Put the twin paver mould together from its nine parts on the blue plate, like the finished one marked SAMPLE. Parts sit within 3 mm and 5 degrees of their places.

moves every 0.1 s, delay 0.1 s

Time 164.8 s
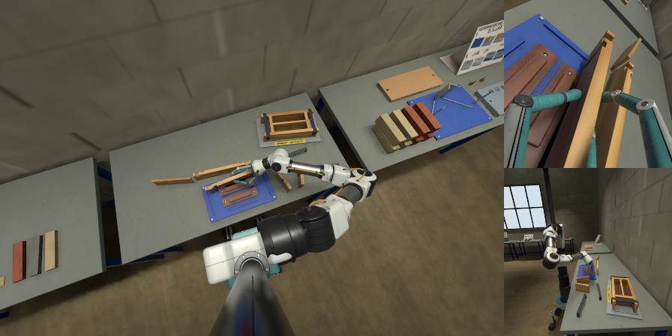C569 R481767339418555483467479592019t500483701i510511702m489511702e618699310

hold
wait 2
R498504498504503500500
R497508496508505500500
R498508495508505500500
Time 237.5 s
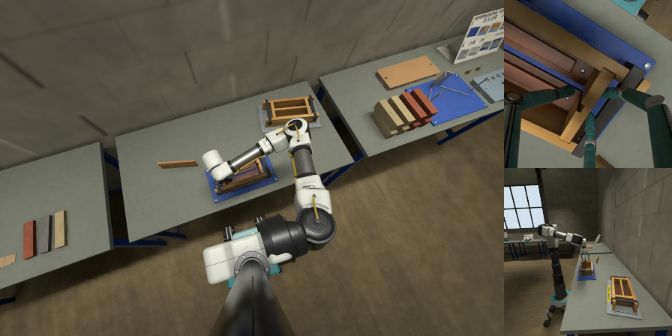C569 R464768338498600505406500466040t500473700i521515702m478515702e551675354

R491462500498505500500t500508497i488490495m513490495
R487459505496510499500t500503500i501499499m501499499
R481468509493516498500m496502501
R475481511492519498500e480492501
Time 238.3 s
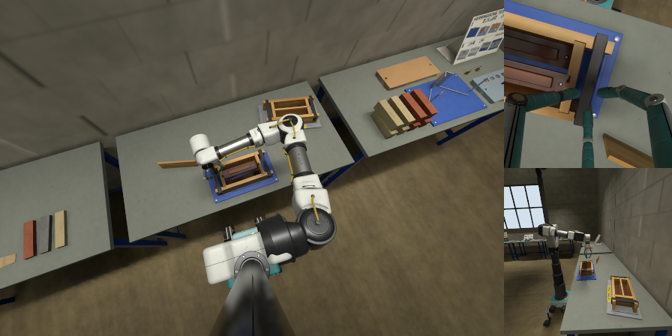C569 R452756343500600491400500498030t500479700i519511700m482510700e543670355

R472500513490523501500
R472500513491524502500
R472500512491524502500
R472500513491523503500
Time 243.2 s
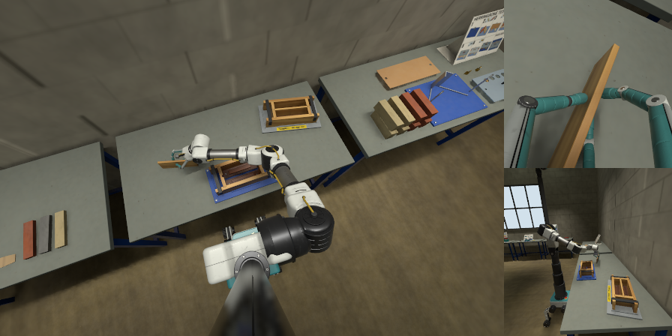C569 R395775365433574495493500600023t500494698i519515700m480514700e529703340

Ri499489498m502492498
Ri499485498m502488498
Ri498482497m503485498
Ri496481496m503483497
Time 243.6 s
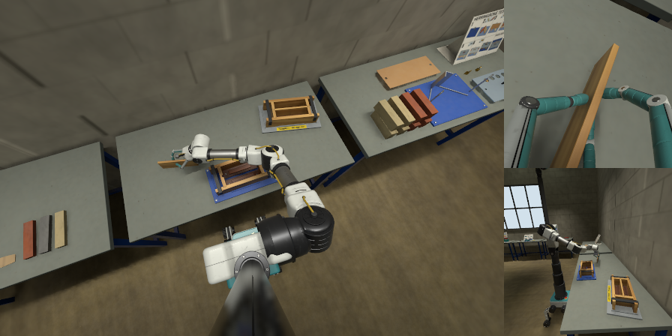C569 R395775366433574495493500600022t500494699i520513700m481513700e529703340

hold
hold
R499486498e502492506
R499471498e506486510
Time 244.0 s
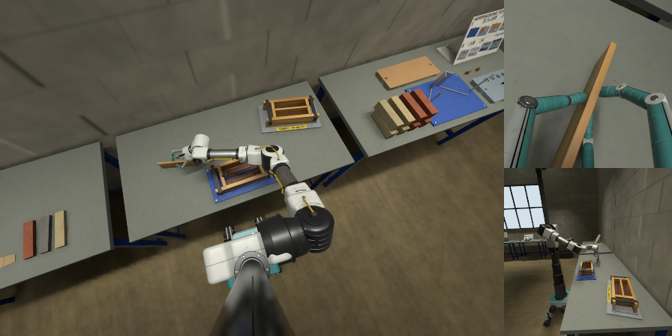C569 R396775365433574495493500600022t500491699i520510699m481511700e530703340

R501451498e511479515
R507439497501499500500e517475518
R521437495503498500500e531476519
R537444491504497500500e546479518
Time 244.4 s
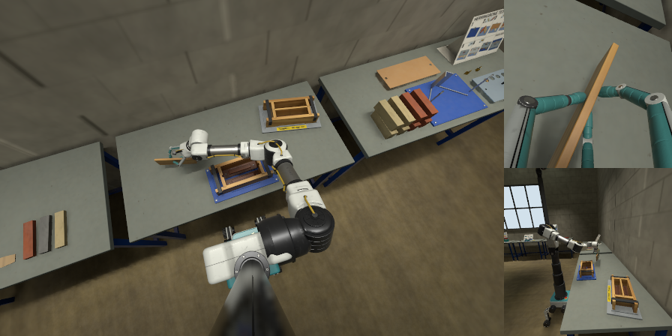C569 R398759365433574496492499600022t500491699i520510699m481510700e535696345

R554460488506495500500
R565475485507494500500
R571487483508494501500
R574493482508494501500
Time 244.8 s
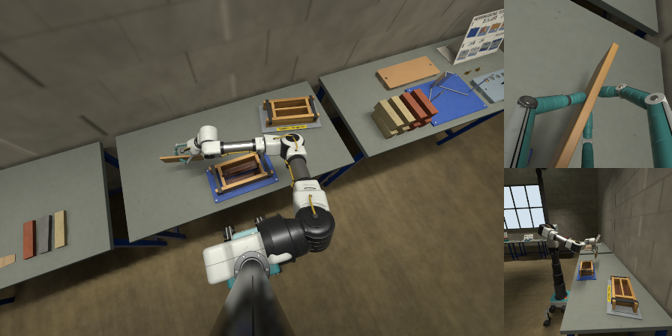C569 R416748361433574498487491599022t500491699i520510699m481510700e555693348

R574496482508494501500e577495490
R574496483508493501500e576490487
R574497483508493500500e575487483
R574497483508494500500e575485478
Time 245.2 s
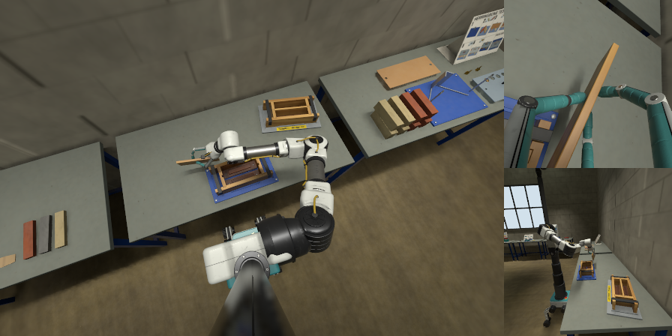C569 R439748357432573501481482597022t500491699i520510699m481510700e579691344

R574496482508494501500e575482473
R574496482508494501500
R574497482508493502500
R574497483508493502500
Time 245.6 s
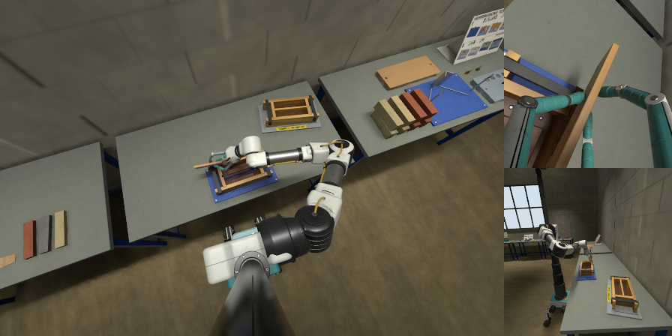C569 R463747352431572503476473593022t500491700i520510699m481510700e602686334

R573497483508494502500
R570499483507494502500
R558505486506495501500
R543510489505496501500
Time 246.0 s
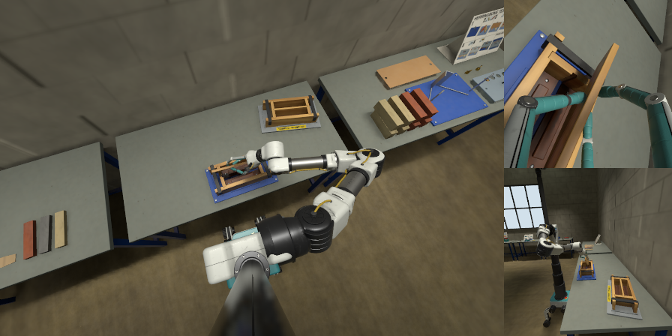C569 R484747347429570504470465589022t500491700i520509699m480510700e621677320

R524510493
R511506496
hold
hold
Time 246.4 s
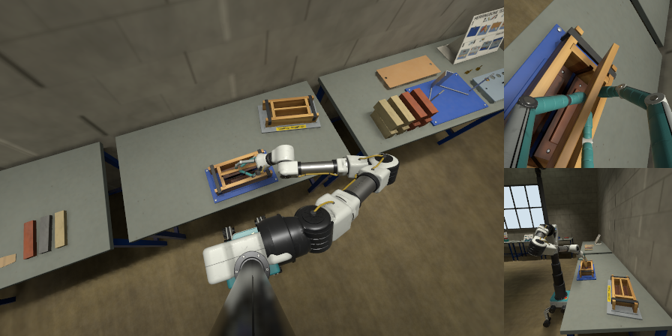C569 R490749346428570505469462587022t500491700i520509699m480510700e626675315

hold
hold
R498502501497498497500
R498505503495496495500
hold
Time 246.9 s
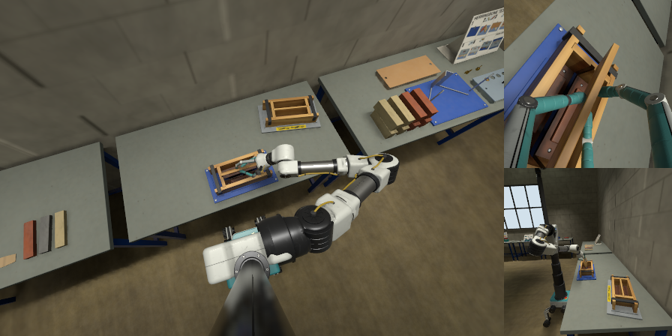C569 R490750347430571502467465587022t500491700i520509699m480510700e624674317

R498502501497498496500
R499500498499499498500
hold
hold
